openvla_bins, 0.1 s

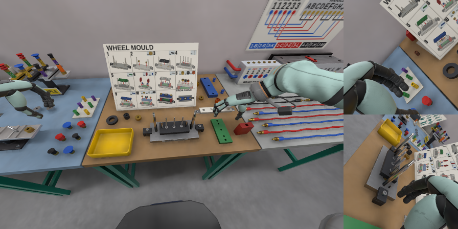R 212 4 444, -4 65 76, -97 -22 13, 69, tips 13 -1 104, 20 80 106, 5 80 105. L -368 -15 328, -2 64 77, 10 76 -64, 30, tips 13 -18 105, 20 -60 105, 6 -61 106. Base. Head -6 39. Camera 1302, 2 -64 -77

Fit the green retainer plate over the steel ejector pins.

131 134 135 129 120 118 216 128 128 128 128 128 128 128 128 128 128 128 128 128 128 128 94 128 128 128 128 128 128 128 128 128 128 128 128 128 128
